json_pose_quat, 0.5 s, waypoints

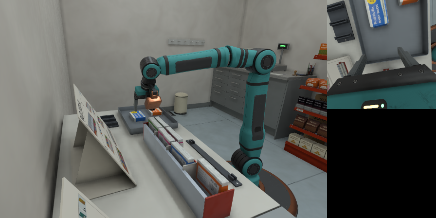R 529 -388 123, -12 -30 -95, -94 34 1, 88. Base. Camera 1144 365 455, -67 -67 -33, -72 70 3
{"arm": {"position": [0.529, -0.388, 0.123], "rotation": [0.135, 0.567, -0.808, 0.091], "gripper": 0.088}, "base": [0.000, 0.000, 0.000]}

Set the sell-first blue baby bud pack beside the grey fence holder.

{"arm": {"position": [0.472, -0.524, 0.078], "rotation": [0.138, 0.569, -0.805, 0.099]}}
